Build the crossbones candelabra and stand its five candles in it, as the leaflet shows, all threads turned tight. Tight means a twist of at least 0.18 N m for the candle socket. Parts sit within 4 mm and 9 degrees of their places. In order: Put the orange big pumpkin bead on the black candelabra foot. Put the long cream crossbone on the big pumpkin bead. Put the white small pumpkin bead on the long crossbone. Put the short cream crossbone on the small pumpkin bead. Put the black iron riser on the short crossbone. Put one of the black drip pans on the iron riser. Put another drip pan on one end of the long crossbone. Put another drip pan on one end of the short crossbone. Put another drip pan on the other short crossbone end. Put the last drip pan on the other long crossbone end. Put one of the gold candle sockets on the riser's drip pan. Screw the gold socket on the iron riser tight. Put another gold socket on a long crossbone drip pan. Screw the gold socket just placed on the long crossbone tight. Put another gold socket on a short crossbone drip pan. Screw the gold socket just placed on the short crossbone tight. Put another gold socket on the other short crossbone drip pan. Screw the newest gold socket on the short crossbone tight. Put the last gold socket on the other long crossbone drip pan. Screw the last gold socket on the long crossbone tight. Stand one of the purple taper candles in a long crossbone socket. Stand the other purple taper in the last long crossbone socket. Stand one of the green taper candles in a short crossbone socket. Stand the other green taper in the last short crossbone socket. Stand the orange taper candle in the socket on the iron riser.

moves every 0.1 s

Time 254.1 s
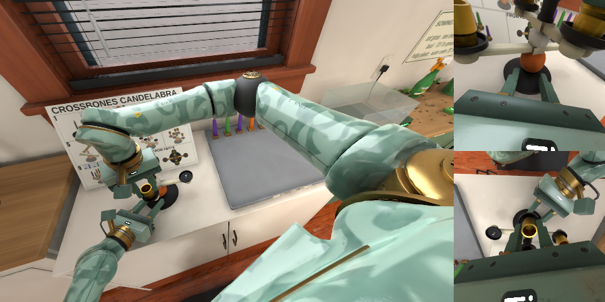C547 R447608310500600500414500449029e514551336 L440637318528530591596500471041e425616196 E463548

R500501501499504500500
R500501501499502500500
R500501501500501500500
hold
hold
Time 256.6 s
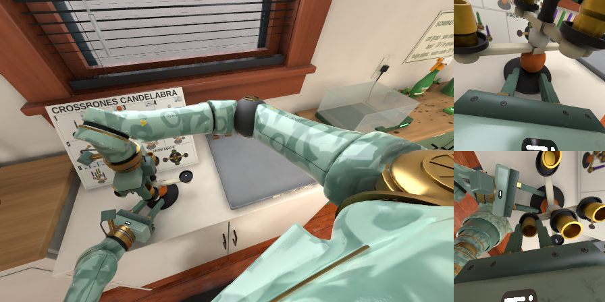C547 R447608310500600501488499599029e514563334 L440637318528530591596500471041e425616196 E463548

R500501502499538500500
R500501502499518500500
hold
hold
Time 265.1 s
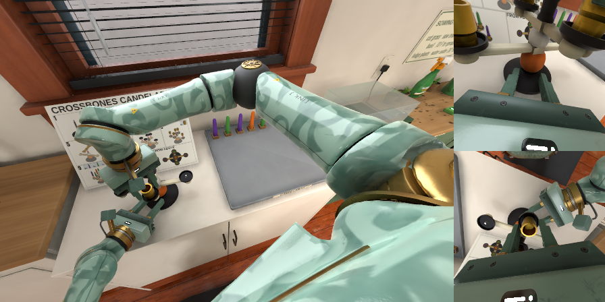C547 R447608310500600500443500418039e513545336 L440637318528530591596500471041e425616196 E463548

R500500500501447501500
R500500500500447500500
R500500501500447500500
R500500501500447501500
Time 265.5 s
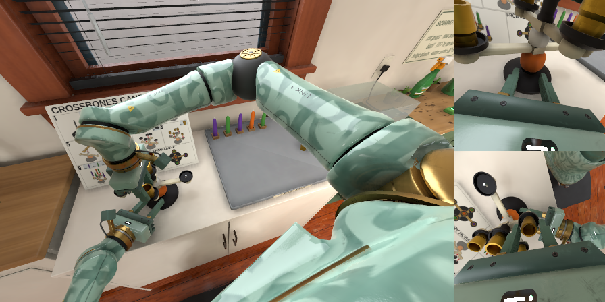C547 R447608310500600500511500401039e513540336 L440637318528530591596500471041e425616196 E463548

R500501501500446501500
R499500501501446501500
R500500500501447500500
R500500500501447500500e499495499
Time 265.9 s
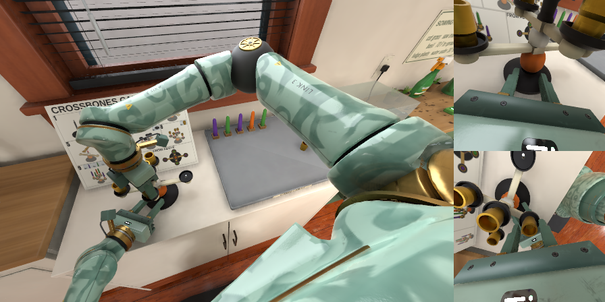C547 R447608310500600500585500448039e512535335 L440637318528530591596500471041e425616196 E463548

R500500501500446501500
R500500501500450500500
R500500501500469500500
hold
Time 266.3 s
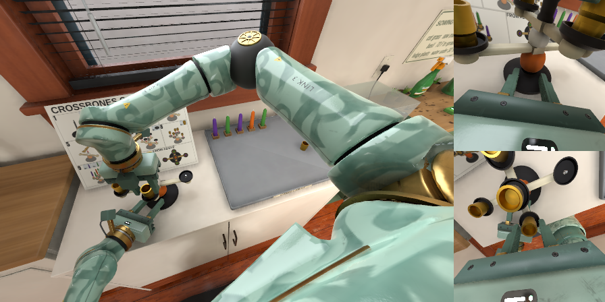C547 R447607310500600500599500513039e512533335 L440636318528530591596500471041e425616196 E463548

R500500501500499500500
hold
R499501500500500500462
hold
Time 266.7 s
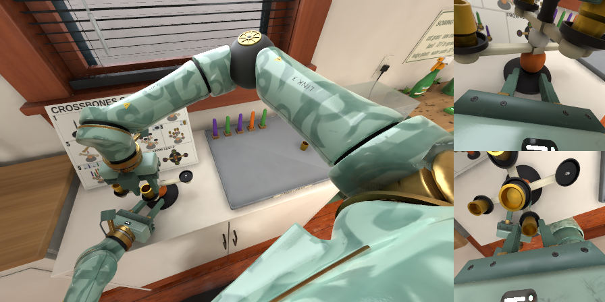C547 R447608310500600500599500514030e512533335 L440636318528530591596500471041e425616196 E463548

hold
hold
R499500501500504500500
R499500501500523500500
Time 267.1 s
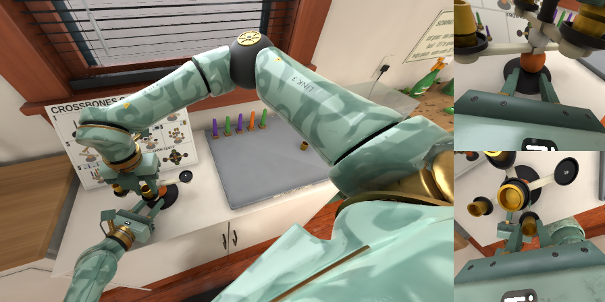C547 R447608310500600500599500512029e512533335 L440636318528530591596500471041e425616196 E463548

R499500501499543500500
R499500501499552500500
R499500501499553500500
R499500501499553500500
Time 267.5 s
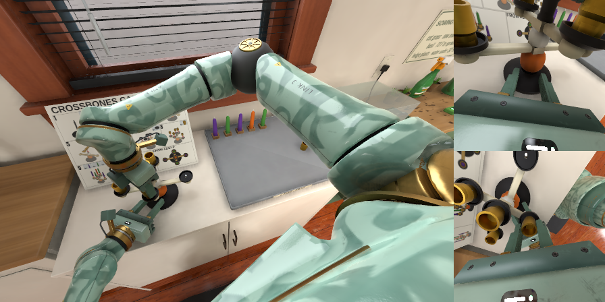C547 R447608310500600500576500436029e512536335 L440636318528530591596500471041e425616196 E463548

R500500501499553499500
R500500501499554499500
R500500501499554499500
R500500501499553499500
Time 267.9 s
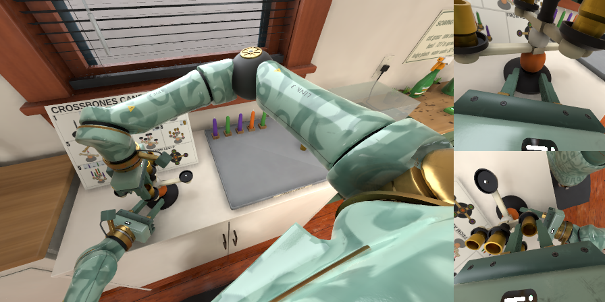C547 R447608310500600500516500401029e513540336 L440636318528530591596500471041e425616196 E463548

R500500501499553499500e502514501
R500500501499554500500
R500500501499554500500
R500500501498553500500
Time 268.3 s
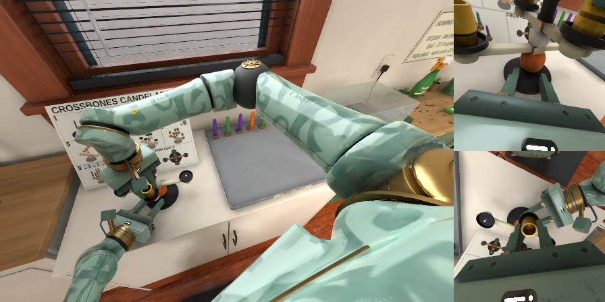C547 R447608310500600501431501427029e514545336 L440637318528530591596500471041e425616196 E463548

R500500501498553500500
R500500501499553500500
R500500501499553500500
R499500501499553500500
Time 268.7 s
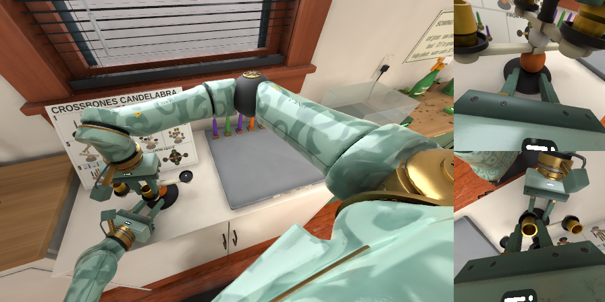C547 R447608310500600500400500500029e514551336 L440637318528530591596500471041e425616196 E463548

R499500501499554500500
R499500501499554500500
R499500501499553500500
R499500501499553500500
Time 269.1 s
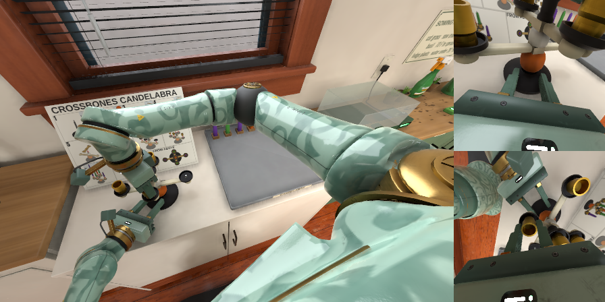C547 R447608310500600500431500573029e514556335 L440637318528530591596500471041e425616196 E463548

R499500501499553500500
R499500501499553500500e500518495
R499500502499550500500
R499500502499531500500
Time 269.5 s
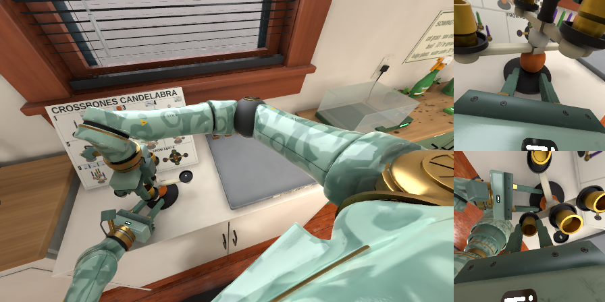C547 R447608310500600500499500600029e514563334 L440637318528530591596500471041e425616196 E463548

hold
hold
R499500502500500500500
hold
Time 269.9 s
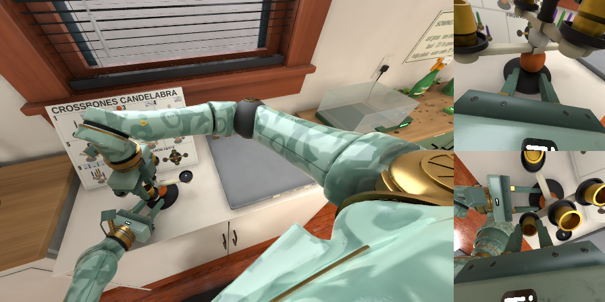C547 R447608310500600500503500600029e514564333 L440637318528530591596500471041e425616196 E463548

hold
R499500502500499500510
hold
R500501501500496500500
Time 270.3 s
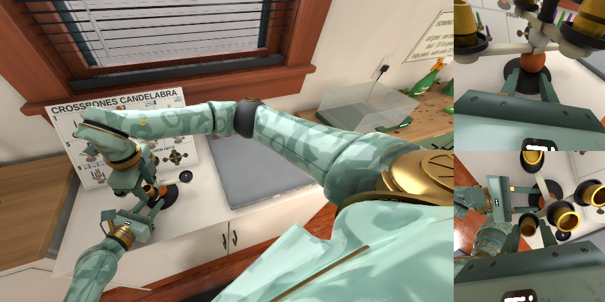C547 R447608310500600500502500600039e514564333 L440637318528530591596500471041e425616196 E463548

R500501500500477500500
R500500500500457500500
R500500500500448500500
R500500500500447501500
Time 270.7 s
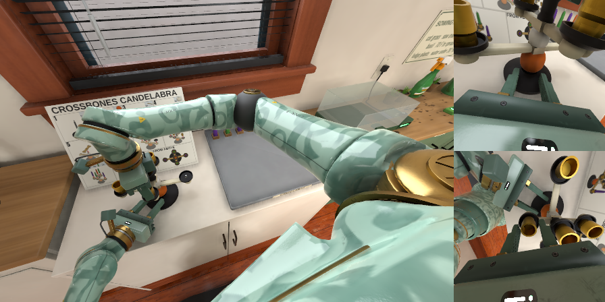C547 R447608310500600500442500582039e514560335 L440637318528530591596500471041e425616196 E463548

R499500500500447501500
R499500501501446501500
R500500501501446500500
R500500500501447500500
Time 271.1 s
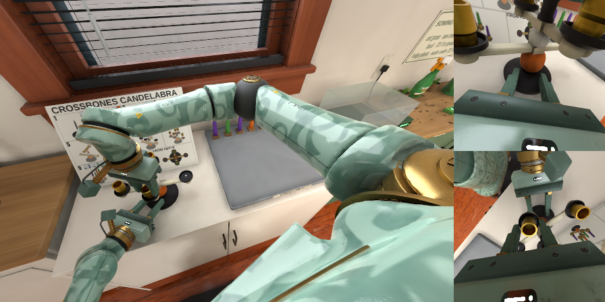C547 R447608310500600500401500514039e514553336 L440637318528530591596500471041e425616196 E463548

R499500500500447501500
R500500500500447501500
R500500501501447500500
R500500501501447500500
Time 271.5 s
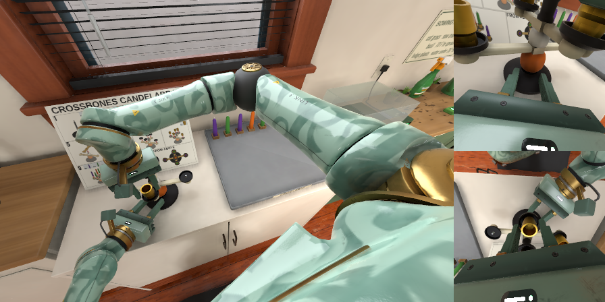C547 R447608310500600500422500438039e514547336 L440637318528530591596500471041e425616196 E463548

R499500501500447501500e499492500
R500500500500447501500
R500500501501447500500
R500500500501447500500
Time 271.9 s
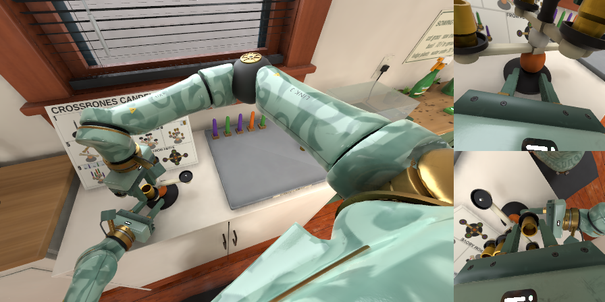C547 R447608310500600500491500400039e513542336 L440637318528530591596500471041e425616196 E463548

R500500500500447501500
R500500501500446501500
R500500501500447500500
R499500501501447500500
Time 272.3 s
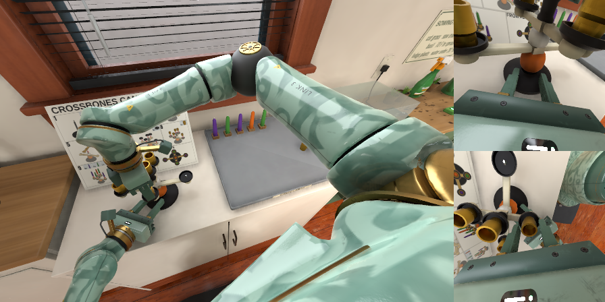C547 R447608310500600500566500425039e512538335 L440637318528530591596500471041e425616196 E463548

R499501501501447501500
R500500500500446501500
R500500500500446500500
R500500501501451500500
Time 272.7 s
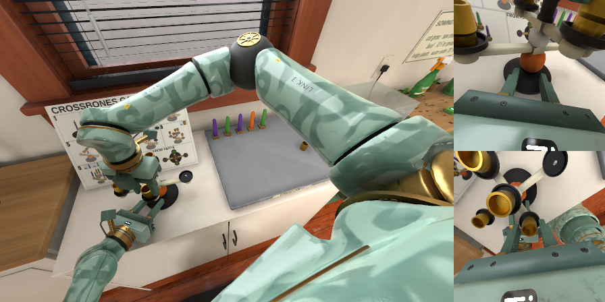C547 R446608310500600500600500496039e512534335 L440637318528530591596500471041e425616196 E463548

R500500501500470500500
R500500501500489500500
hold
hold
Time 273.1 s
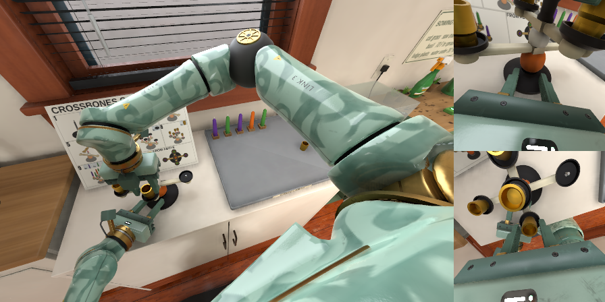C547 R447608310500600500599500515039e511533334 L440637318528530591596500471041e425616196 E463548

R500500500500501500461
hold
R500501501
hold
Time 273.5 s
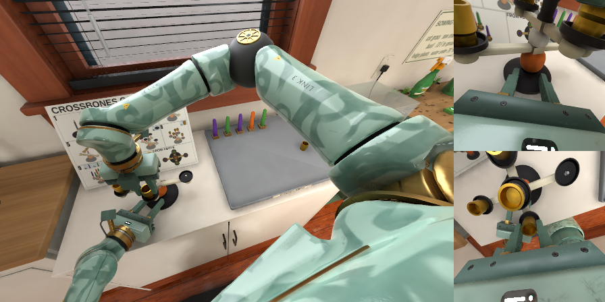C547 R447608310500600500599500514029e511533334 L440637318528530591596500471041e425616196 E463548

R500501501500503500500
R500501501499522500500
R500501501499543500500e503510503
R500501501499552499500
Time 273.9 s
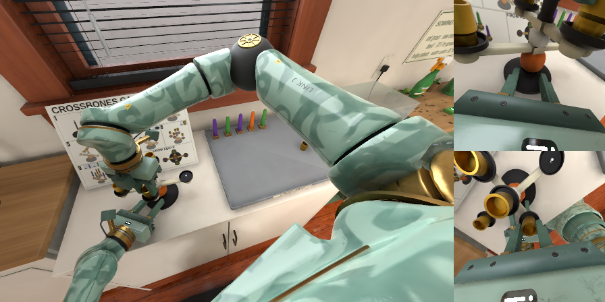C547 R447608310500600500596500471029e512535335 L440637318528530591596500471041e425616196 E463548

R500501501499553499500
R500501501499553499500
R500501502499553499500
R500501502499553500500
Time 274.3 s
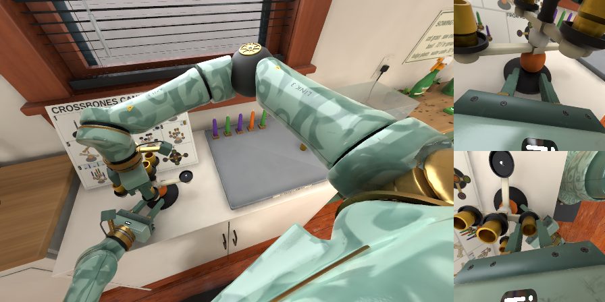C547 R447608310500600500545500411029e513538336 L440637318528530591596500471041e425616196 E463548

R500501502499553500500
R500501502499553499500
R500501501499553499500
R500501501499553499500
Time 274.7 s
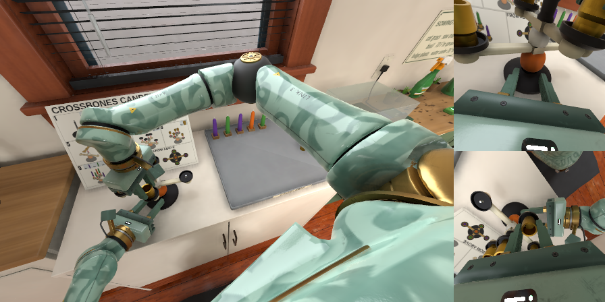C547 R446608310500600500477500403029e513542336 L440637318528530591596500471041e425616196 E463548

R500500501499553500500e502514501
R500500501499553500500
R500500501498553500500
R500500501498553500500
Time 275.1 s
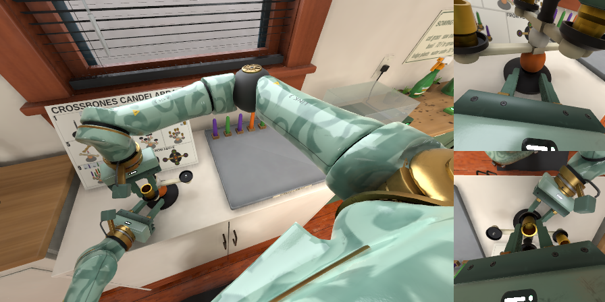C547 R447608310500600500409500459029e514548336 L440637318528530591596500471041e425616196 E463548

R500500501499553500500
R500500501499553500500
R500500501499553500500
R500500501499553500500
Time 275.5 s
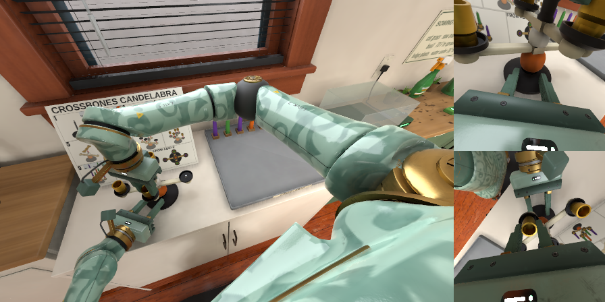C547 R447608310500600500404500528029e515553336 L440637318528530591596500471041e425616196 E463548

R500500501499553499500
R500500502499553499500
R500500502500553500500
R500500502500553500500e500518496
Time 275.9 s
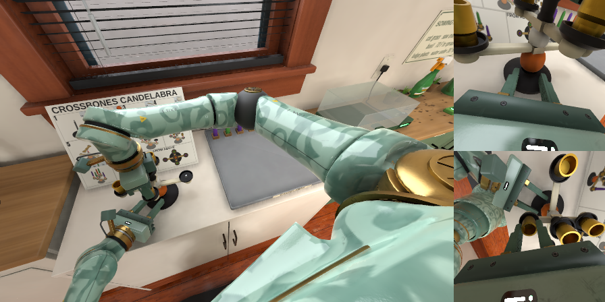C547 R447608310500600500463500593029e515559335 L440637318528530591596500471041e425616196 E463548

R500500502499550500500
R499500502499531500500
R499500502499511500500
hold
